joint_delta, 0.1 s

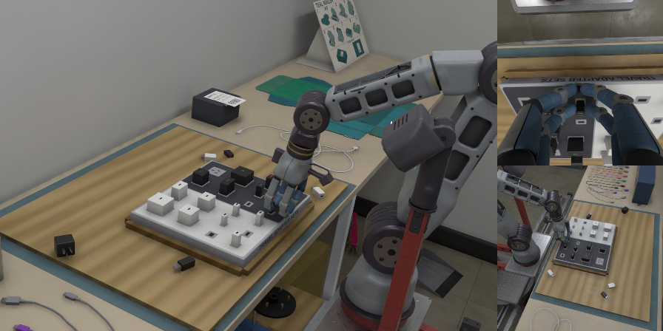R joints -16 -23 143 -4 52 -72, 570 57 70, 16 -1 -99, 0 100 -1, 4, tips 18 -12 145, 18 8 144, -18 14 145, -18 -14 146. Torso joints 243. Base. Camera 108 1214 789, 39 -81 -45, -87 -48 11

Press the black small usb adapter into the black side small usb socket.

R500502501501499499518t500493502i500511502m500506502r500494501 B500500500
